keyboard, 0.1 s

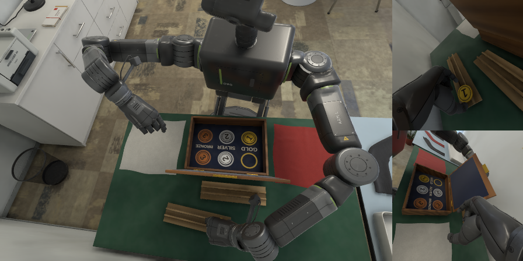R -206 583 314, 0 100 0, 80 0 -60, 39, tips 15 9 124, 15 84 125, 6 44 74, -10 40 66, -21 39 60. L -7 783 7, 0 100 0, 97 0 -23, 39, tips 15 -10 124, 15 -84 126, 6 -43 74, -10 -40 66, -21 -39 59. Base. Camera 835, -10 89 43, 99 11 0

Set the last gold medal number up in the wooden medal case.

L> f4
